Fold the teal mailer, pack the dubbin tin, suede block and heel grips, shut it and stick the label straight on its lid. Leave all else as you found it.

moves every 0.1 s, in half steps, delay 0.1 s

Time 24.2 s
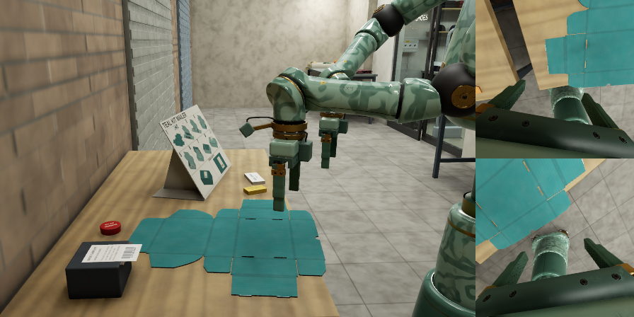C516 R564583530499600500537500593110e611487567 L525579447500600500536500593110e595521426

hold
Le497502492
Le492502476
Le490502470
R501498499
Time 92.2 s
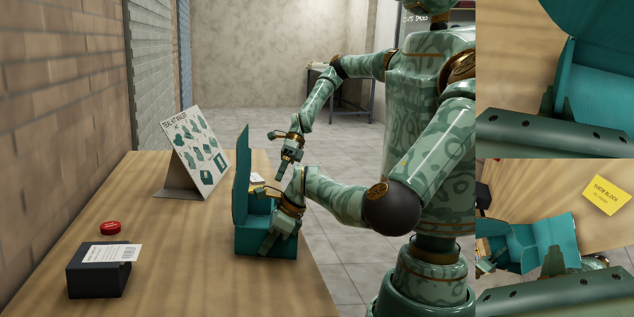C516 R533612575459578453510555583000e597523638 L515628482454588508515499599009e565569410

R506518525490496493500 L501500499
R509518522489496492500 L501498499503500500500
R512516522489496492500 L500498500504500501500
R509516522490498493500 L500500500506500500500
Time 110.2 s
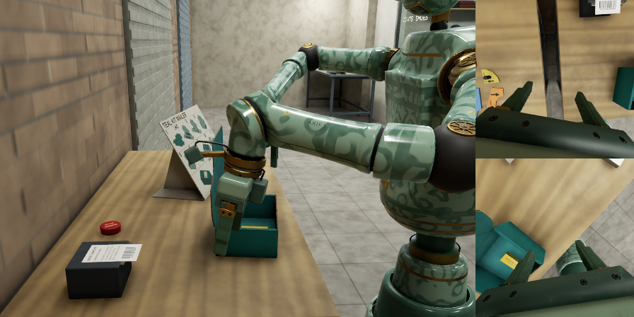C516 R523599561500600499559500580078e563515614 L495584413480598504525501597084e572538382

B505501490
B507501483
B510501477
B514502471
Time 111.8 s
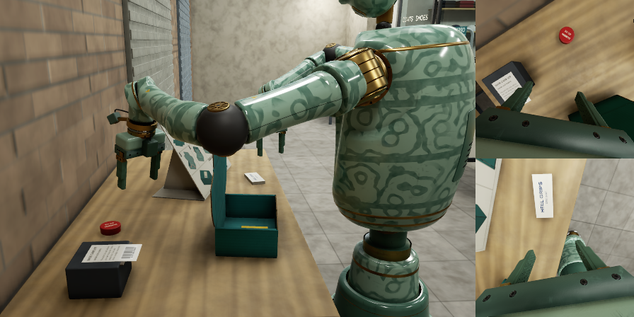C516 R531599612500600499590500544078e590515639 L437584493484598513567501574084e494538427

B521502455
B519502459
B516502464
B514502470
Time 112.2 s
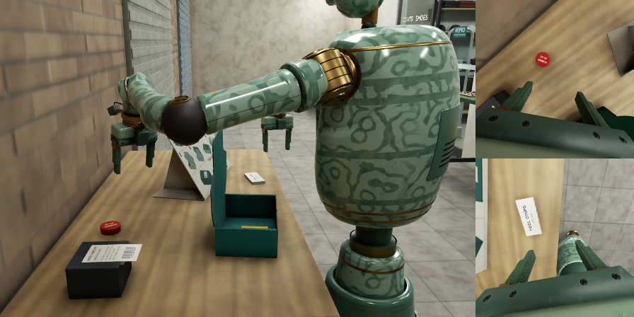C516 R538599625500600499595500531078e600515644 L429584520486598515576501565084e475538448

B511501477
B508501483
B505501490
hold
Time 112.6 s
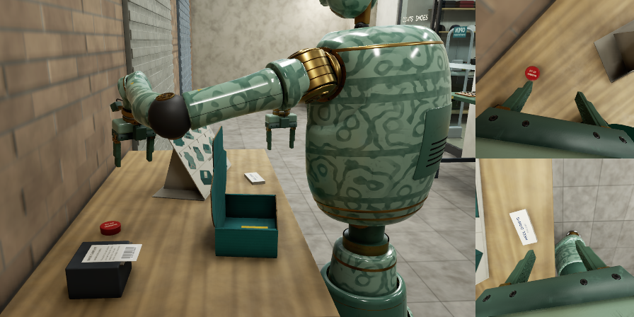C516 R541599631500600499597500525078e606515646 L426584533487598516580501560084e466538460

hold
hold
hold
R469522503 L486530486
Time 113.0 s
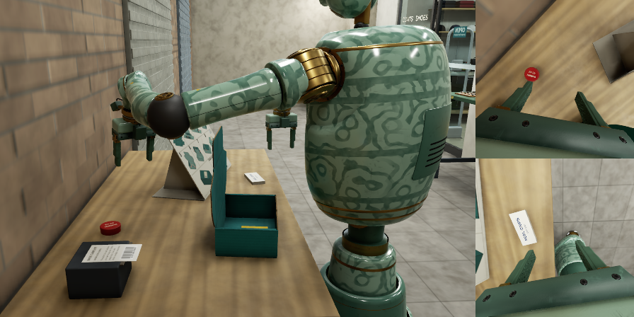C516 R541599631500600499597500525078e606515646 L426584533487598516580501559084e466538461

R436542505500498500500 L471560472
R424550504500496500500 L464574468
R422550503501496501500 L464572468
R425550506 L467570468
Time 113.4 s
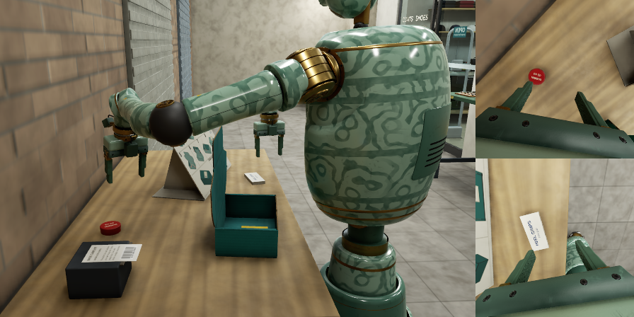C516 R528608632500600499596500526078e595521643 L419597528488598516580501559084e467542459

R431546506500498503500 L467570468
R456528502 L465572470500498500500
R486510500501498501500 L467566471
L481538482
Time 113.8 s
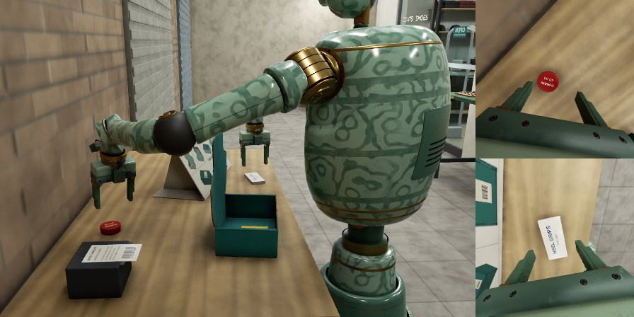C516 R517616633500600499596500528078e582530637 L412613521488598516580500560084e468548461

R500498500
hold
hold
hold
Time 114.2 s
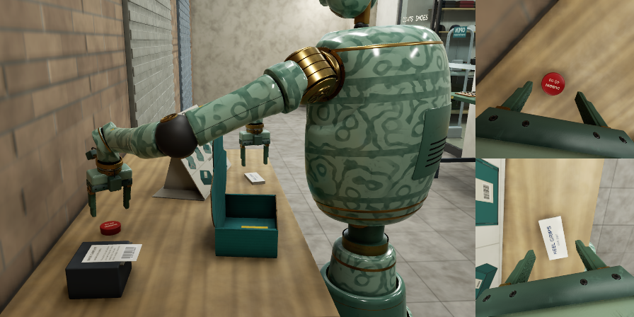C516 R516616633500600499596500528078e582530637 L410616520488598516580501560084e469549462

hold
hold
R503498500 L501498501
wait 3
R500526500500502500500 L501528499
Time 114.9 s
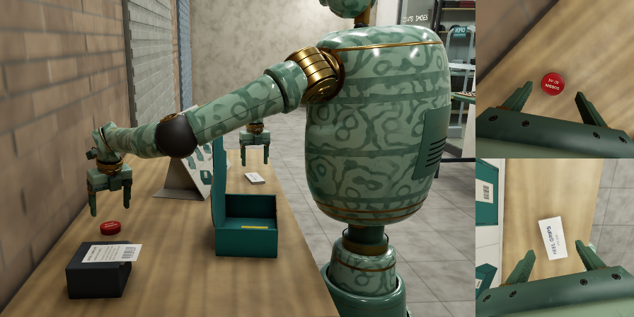C516 R517616633500600500596500528078e582530637 L410616520487598516580501560084e469549462

R500554500500504500500 L500554497
R499560499 L500560497
R499550501501502501500 L499548496
R500532500 L500530497
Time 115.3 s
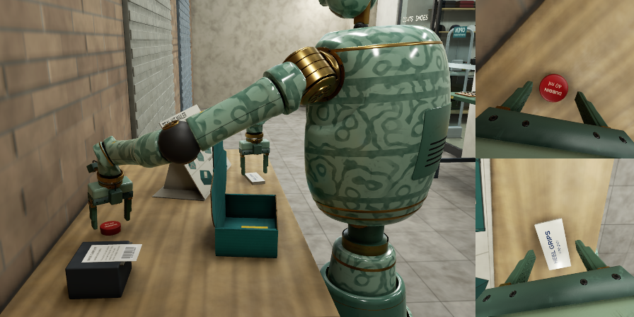C516 R516627633500600499596500526078e580536634 L410627520488598516580500560084e470553465

R501514499 L501516499
R500504500
L500500500
hold
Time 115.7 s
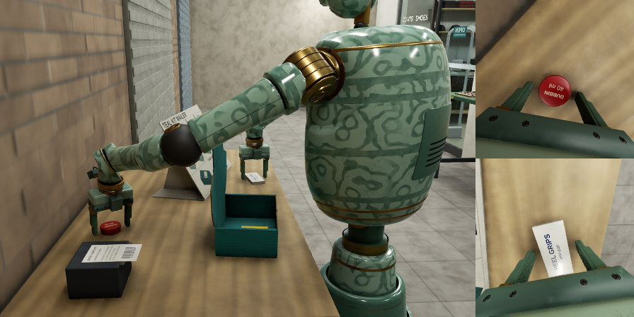C516 R516630633499600500597501526078e580539633 L410630519488598516580500560084e470555467

R501500499500500500466 L500498500501500501467
hold
hold
hold
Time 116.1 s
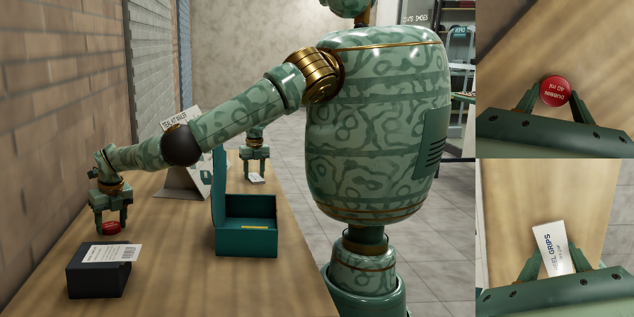C516 R516630633499600500597501526050e580539633 L410630519487598516580501560056e471555466

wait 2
R503456500500494500500 L503458500
R511416500500488500500e520438528 L506418503
R534408497500476500500 L516404512500494500500
R555424495499462499500 L526412522499490499500
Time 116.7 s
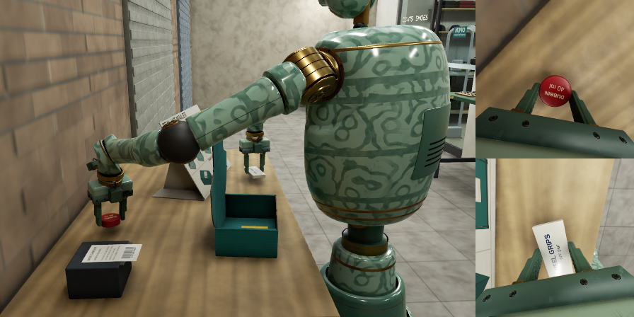C516 R517621633499600500595501530050e582533636 L410621520486598516580501560056e470552463

R569434497499456499500 L533416529499490499500
R578442497499456499500 L537418533501490499500
R581442494500454497500 L540418533501488499500
R575446494500458497500 L540420533500488497500
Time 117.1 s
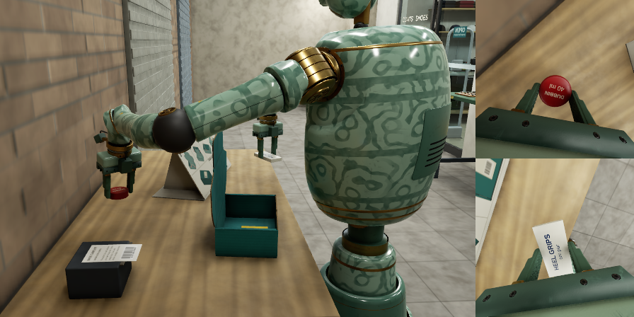C516 R531606632498600500582501558050e597522644 L417603525485598515575501566056e468545459

R548468496500474497500 L539422535500488497500
L537426533500490500500
L523454519500494500500
R499498499499500499500
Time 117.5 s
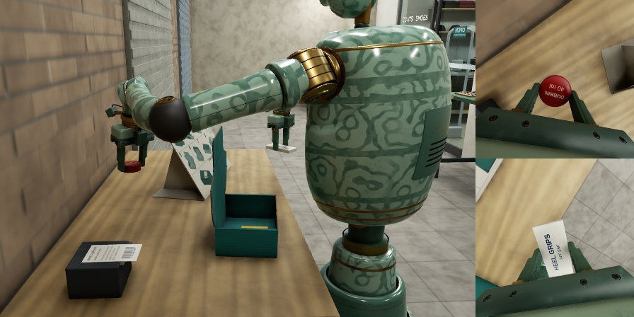C516 R541599631500600501568500573050e607518647 L425586533484598514569500573056e466540460

R501498499
L500498500
hold
hold
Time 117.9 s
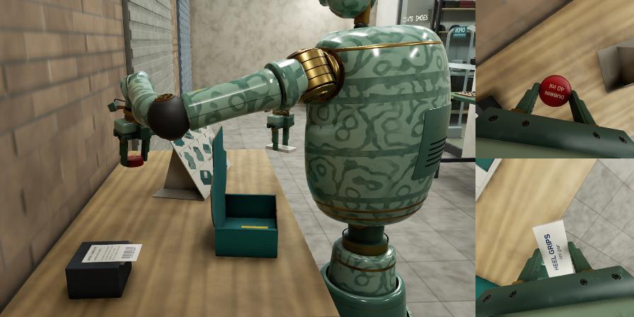C516 R541599631500600500568500573050e607518647 L426584533485598514568500573056e466539461

B499500503
B495499511
B489498523
B484497535
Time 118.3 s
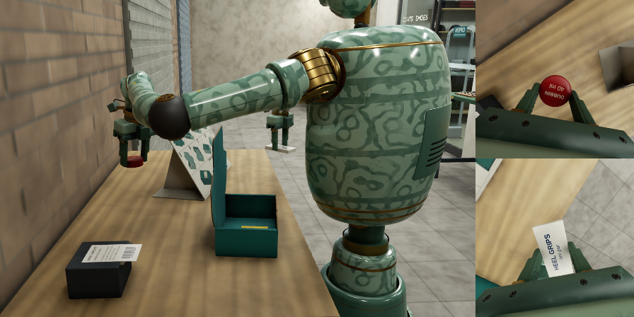C516 R540600630500600500567500574050e606518646 L426584531485598514567500574056e467539459

B479496546
B475495556
B471494564
B468493569
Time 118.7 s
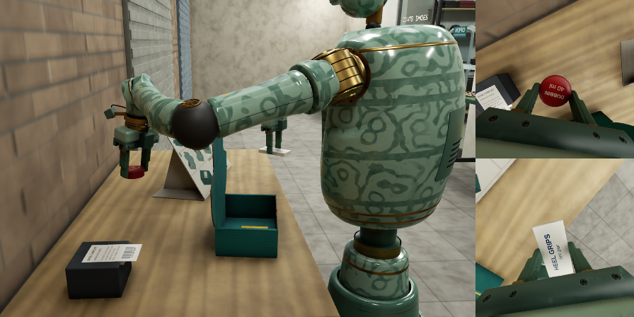C516 R533599617500600500557500582050e595518642 L434584503483598512556500583056e484539438

B466492574
B466492575
B466493575
B468493571
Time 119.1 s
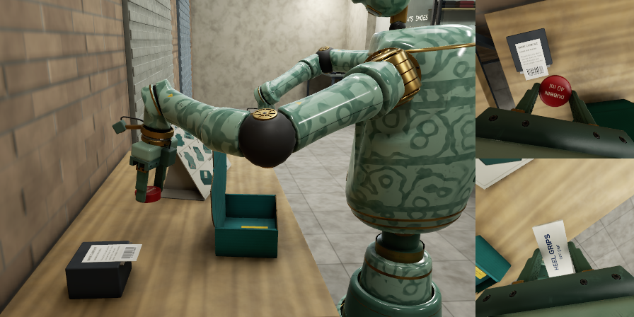C516 R525599595500600500537500593050e580518633 L454584462480598508537500593056e517539409

B469493568
B472494561
B476495552
B481497542
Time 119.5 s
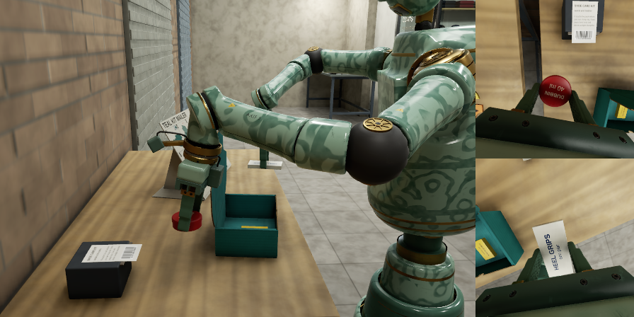C516 R522599573500600500517500599050e569518622 L480584428479598504517500599056e552539390

B487498530
B492498518
hold
hold
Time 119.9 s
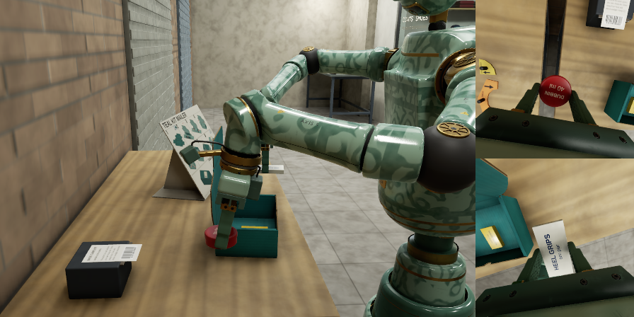C516 R522599563500600500507500600050e564518616 L494584414479598502507500600056e571539383

hold
hold
hold
hold
